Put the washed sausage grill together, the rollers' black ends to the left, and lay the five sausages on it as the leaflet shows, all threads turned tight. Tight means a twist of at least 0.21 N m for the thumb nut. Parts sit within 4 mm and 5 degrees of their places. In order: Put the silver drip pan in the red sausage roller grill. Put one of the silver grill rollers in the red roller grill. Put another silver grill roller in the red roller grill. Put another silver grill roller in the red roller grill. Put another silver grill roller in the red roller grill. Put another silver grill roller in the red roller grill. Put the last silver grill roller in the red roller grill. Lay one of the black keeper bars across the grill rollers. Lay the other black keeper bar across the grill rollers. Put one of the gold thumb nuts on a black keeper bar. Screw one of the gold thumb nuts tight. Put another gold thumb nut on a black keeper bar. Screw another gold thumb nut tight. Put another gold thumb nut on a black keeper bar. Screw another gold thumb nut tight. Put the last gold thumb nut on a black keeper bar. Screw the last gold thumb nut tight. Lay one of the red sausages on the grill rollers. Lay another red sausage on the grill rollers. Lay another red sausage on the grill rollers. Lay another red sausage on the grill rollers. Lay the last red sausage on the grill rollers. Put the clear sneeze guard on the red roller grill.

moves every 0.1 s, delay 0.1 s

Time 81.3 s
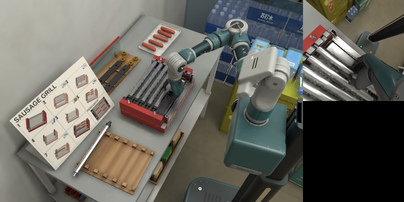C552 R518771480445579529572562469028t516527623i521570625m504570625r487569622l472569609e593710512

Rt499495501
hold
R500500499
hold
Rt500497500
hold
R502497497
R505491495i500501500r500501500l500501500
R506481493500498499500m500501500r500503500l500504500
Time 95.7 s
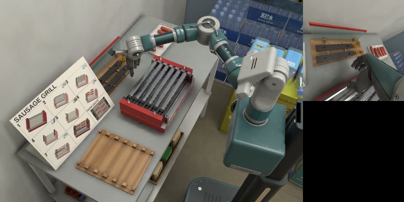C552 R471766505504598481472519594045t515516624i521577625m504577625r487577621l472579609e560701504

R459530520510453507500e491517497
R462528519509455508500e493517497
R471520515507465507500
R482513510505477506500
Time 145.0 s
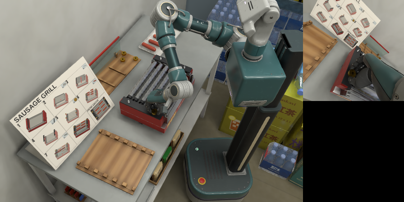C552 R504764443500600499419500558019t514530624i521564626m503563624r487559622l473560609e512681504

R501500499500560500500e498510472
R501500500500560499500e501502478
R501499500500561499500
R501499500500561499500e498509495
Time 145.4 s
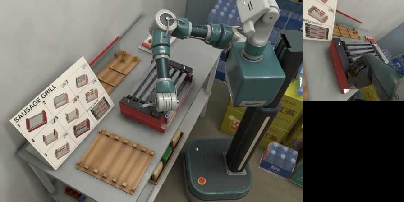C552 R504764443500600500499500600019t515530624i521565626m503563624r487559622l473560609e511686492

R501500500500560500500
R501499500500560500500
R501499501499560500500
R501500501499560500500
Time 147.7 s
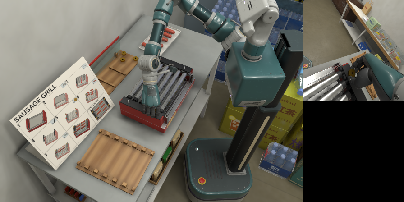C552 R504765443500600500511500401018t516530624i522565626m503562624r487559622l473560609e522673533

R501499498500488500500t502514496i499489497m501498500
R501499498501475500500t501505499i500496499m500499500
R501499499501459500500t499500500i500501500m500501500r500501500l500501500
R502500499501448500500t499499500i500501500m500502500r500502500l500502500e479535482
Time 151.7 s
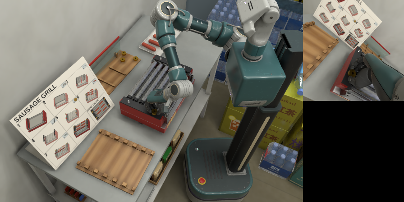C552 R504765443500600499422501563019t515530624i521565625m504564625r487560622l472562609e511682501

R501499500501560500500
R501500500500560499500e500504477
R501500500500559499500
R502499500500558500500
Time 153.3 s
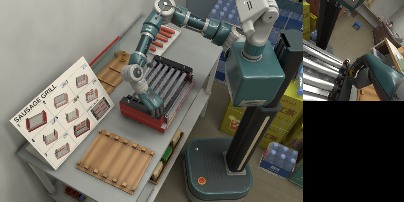C552 R504765443500600500569500428019t515530624i521565625m504563625r487560622l472562609e514688528

R501499498499547501500
R500499498499535500500
R500499498499519500500
hold
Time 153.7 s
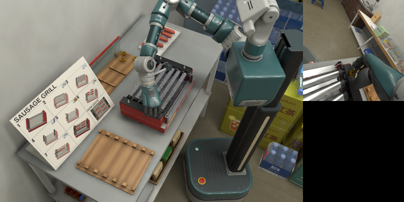C552 R504765443500600500526500403019t515530624i521565625m504563625r487560622l472562609e520680533

R500499498500501501500
hold
hold
R500499498500488500500t501510498i500495499m500498499
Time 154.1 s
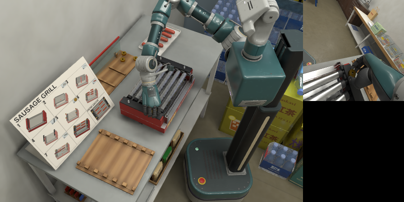C552 R504765443500600500523500403019t515530624i521565625m504563625r487560622l472562609e521678534

R500499498501475500500t500501500i500500501m500499500
R500500498501459500500t500499500i500501500m500501500r500501500l500501500
R501500499501448501500t499499500i500502500m500502500r500502500l500502500e480527473
R501500499500441500500t498498499i500502499m500503499r500503500l500503500
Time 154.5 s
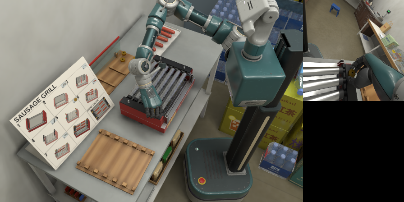C552 R504765443500600500558500419022t517528625i521567626m503564626r487560622l472562609e517685532

R502500498500440500500t499498500i500503500m500503500r500504500l500504500
R502500498501440500500t499493500i500507500m500508500r500512500l500510500
R502500499501440500500i500505500r500509500l500510500
R502499499501440499500i500502500r500508500l500508500e494504452
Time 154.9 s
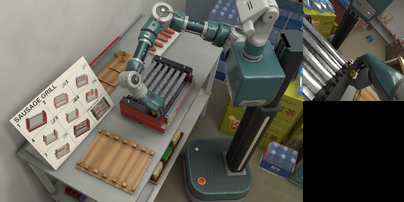C552 R504765443499600500600501496035t515523625i521573626m503571625r487571622l472572609e509693511

R502500500501440499500
R501499499501440500500m501500500
R501499499501440500500
R501499499501440500500e503491474
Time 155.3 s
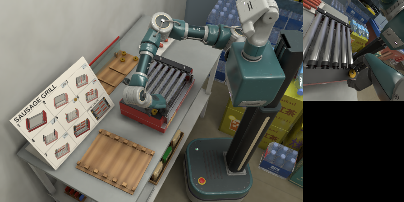C552 R504765443500600499578501562037t515521625i521572625m504573625r487573622l472575609e508693500

R502499499501440500500
R501499499501440500500
R501499499501440501500
R501499500501441501500
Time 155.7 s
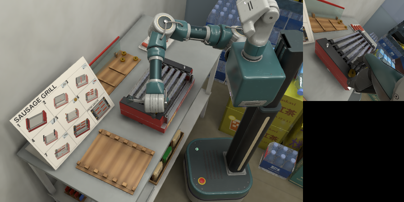C552 R504765443500600499507501600037t515521625i521572625m504573625r487574622l472575609e510689493

R501499500501442501500
R501499500501442501500e505483518
R501499499501442500500
R501499499501442500500
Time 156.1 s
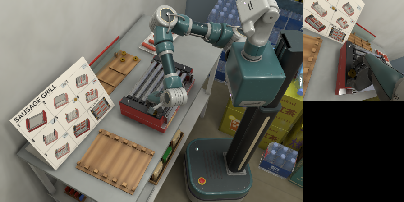C552 R504765443500600500432500573037t515521625i521572625m504573625r487574622l472575609e511683497

R501500500500442500500
R500500500500442500500e509493550
R500500500500442500500
R501499500500442501500
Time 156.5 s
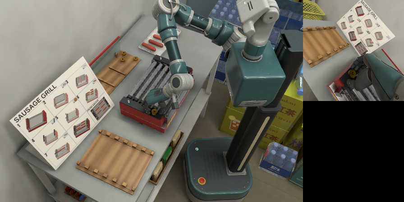C552 R504765443501600500400501500037t515521625i521572625m504573625r487574622l472575609e514678513

R501499500500444501500t500504500i500497500m500497500r500497500l500497500e516502553
R500499500500453500500t500509500i500491500m500492500r500491500l500492500
R499500499499465500500t500512500i500488500m500488500r500488500l500488500
R499500498499481500500t501505499i500497499m500499500r500494500l500494500
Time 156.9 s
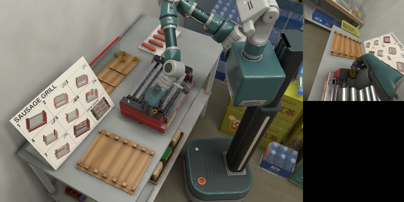C552 R504765443500600501428500431023t515527625i521565626m504566625r487566622l472568609e521678534

R499500499499495500500t501511497i499496498m500499499r500496500l501496500
R500500499500511500500t501519494i499493497m500499498e497502496
R500500499500524499500t501521494i499492498
R500500498500539500500i500490498m500496499r500499500l500498500e487503473
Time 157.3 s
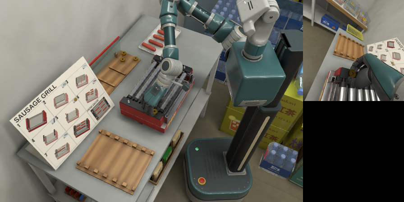C552 R504765443500600500426500433021t515529624i521565625m504565624r487562622l473564609e521678535

R499500499500551500500t502519494r500498500e484501459
R499500499500557500500
R499500499500559500500i499490497e487500445
R500500500500559501500m500495499
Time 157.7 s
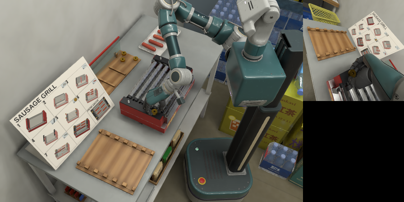C552 R504765443501600500400501494020t514530624i522564625m504565625r487560622l473563609e515679521

R500500500500559501500
R501500500500559500500
R501500500501558499500
R501500500501558499500e496513471
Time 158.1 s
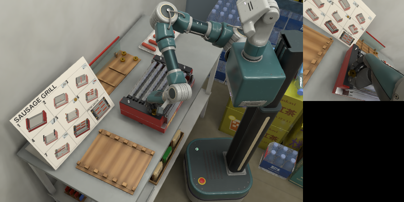C552 R504765442500600499427500568020t514530624i521564625m504565625r487560622l473563609e512682502

R502500501501557500500
R502500501500557500500e501502482
R502500501500555500500t504519494m500495498
R502499500500546500500
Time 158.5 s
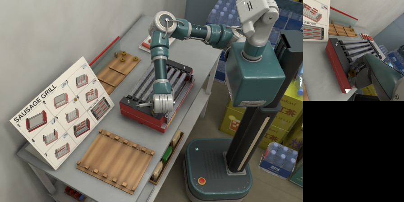C552 R503765443499600500507500600020t515530624i522564625m504564625r487560622l473563609e511686491

R502500500499534500500
R502500500499519500500
hold
hold
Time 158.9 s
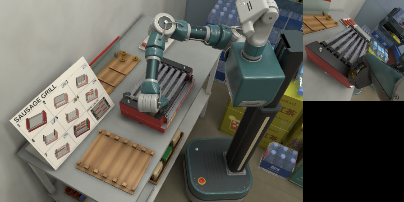C552 R503765443499600500539500592020t516530624i522564625m504564625r487560622l473563609e510688492

R502500500500488500500t501514496i499493498m500497499
R502500500500475500500t500505499i500497500m500499500e502493497
R502499500500460500500t499500500i500501500m500501500r500501500l500501500
R501499500500449500500t499499500i500501500m500502500r500502500l500502500
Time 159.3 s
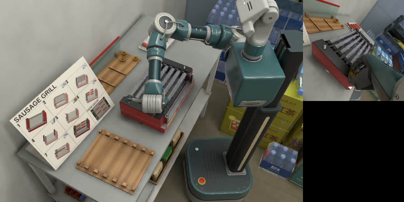C552 R504765443500600500519500598021t517529625i521565626m504564625r487560622l473563609e510687491

R501500499500442500500t499499500i500501500m500503500r500503500l500503500
R500500499500441500500t500498500i500502500m500503500r500503500l500503500
R501499499500442500500t500494499i500505499m500506500r500507500l500507500e505483520
R501499499500443501500t499493499i500506499m500506500r500509500l500510500
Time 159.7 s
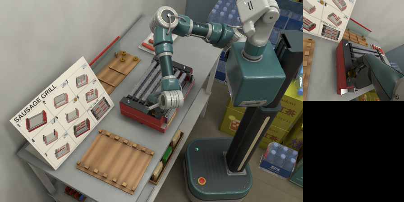C552 R504765443501600500444500583026t516527625i522568626m504567625r487563622l473566609e512682494

R501499499500443501500t499495500r500509500
R501500500500443501500i500502500
R500499500500443500500
R501499500500443500500e512497552
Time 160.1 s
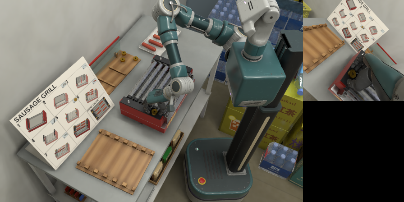C552 R504765443500600500402500518037t515521624i522573625m504573625r487573622l472575609e514677507

R501500500500444501500
R501500500500445501500t500504500i499498501m500498501r500496500l500498500
R500499500500454500500t500510500i499493501m500493501r500491500l500492500
R499499499499466500500t500512500i500489500m500489500r500488500l500489500e512496523
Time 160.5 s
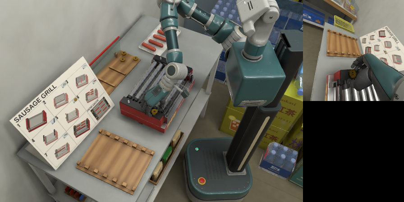C552 R504765443500600501421500439031t515524625i521571626m504570626r487570622l472573609e520676531

R500499498499482500500t500504499i500497499m500499499r500495500l500494500
R500499498499495500500t501512497i500495498m500498499r500497500l500496500
R500500499500510500500t502523492i499491497m500498498
R500500499500523500500t503529489i499487496m501493498
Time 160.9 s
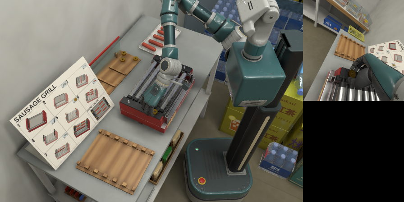C552 R504765443500600500431500428023t515528624i521565625m504566625r487563622l472565610e522675533

R500500498500539500500
R499499497500551500500t504527489i500484495m500494498r500498500l500498500e484502460
R499499497500557500500
R499499498500558500500e488499444
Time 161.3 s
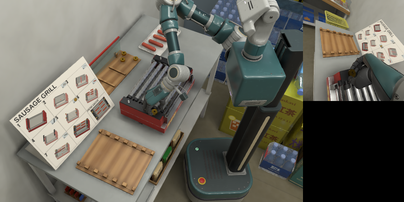C552 R504765443501600500403501475019t514531624i521565625m504564624r487562622l472564610e518677525

R499499498500558501500
R499499498500558501500
R500499499500558500500
R500499499500558500500
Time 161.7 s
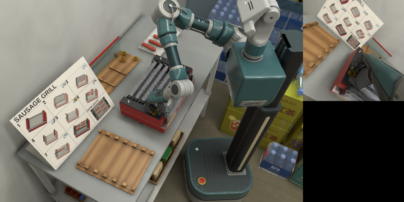C552 R504765443500600499414500551018t513531624i522565625m503564624r487561622l472563609e513678504

R500499499501558500500e496514472
R500499500501558500500t507527489i498485495
R501499500500558500500
R501499500500556500500
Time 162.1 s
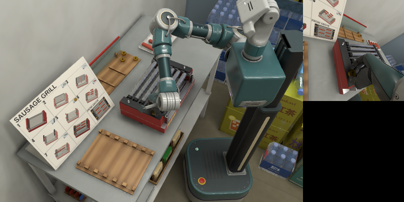C552 R503765442500600500485500599019t512531623i521565625m504565624r487561622l472563609e511685492

R502499500500547500500
R503499500500535499500t510527490m501492497
R504499500500519499500
Rt509525490m501489496
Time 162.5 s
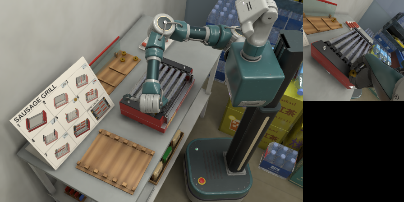C552 R502765443500600500534500594018t513532623i522563625m504567625r487561622l472563609e510689492

R505500499500502500500
hold
hold
hold
R505500499500510499500
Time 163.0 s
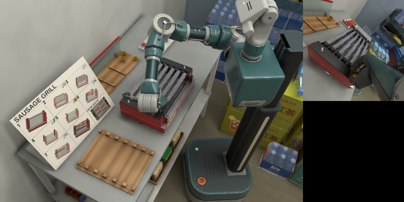C552 R503765443499600500536500593018t513532623i522563625m504567625r487561622l472563609e510689492

R504500498500519499500t510526490e499503502
R504500498500525499500
R505499498500524500500
R505500498500516500500
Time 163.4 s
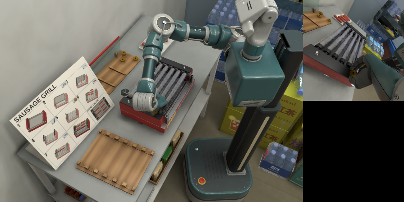C552 R502765443500600500554500584018t513532623i522563625m504567625r487561622l472563609e509690493

hold
Rt512526490
R505499497499502499500
hold
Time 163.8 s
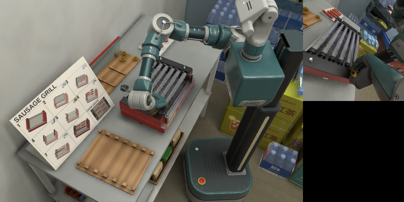C552 R502765443499600501565500576018t512532623i522563625m504567625r487561622l472563609e509690495

hold
R505500497500510500500t513526490
R505500497500520500500
R505500497500526499500
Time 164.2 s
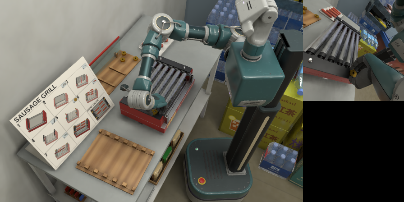C552 R502765443499600500568500573018t513532624i523563625m504567625r487561622l472563609e509691495

R504500496499525499500t514526489
R505499495499516499500t506524490i498487495m500486495r500498500l500499500
R505499493499507500500t493515493i499490496m500490497
R503499492t492507498i499491497l500498500
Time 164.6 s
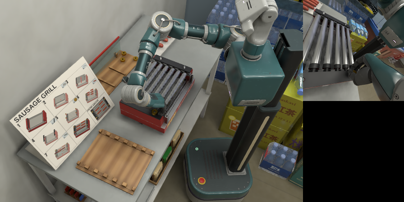C552 R503765445500600501587500550000t527551617i522558623m504564624r487560622l472562609e509692500

Rr500498500l500498500
Rt491504499m500493498
Rt492501500i499492498m500494499r500501500l500501500
Rt490488504i499500500m500501500r500507500l500506500
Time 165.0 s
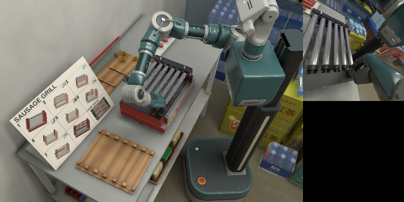C552 R503765444500600501587499548000t527552617i522559624m504563625r487558622l472560609e509692500

Rt490474507i500510501m500507500r500511500l499512500
Rt490469507i500513501m500508500r501508499l500512500
Rt488466508i500513501m500509501r500509500l501509500
Rt486460507i500506500m500505500r500506500
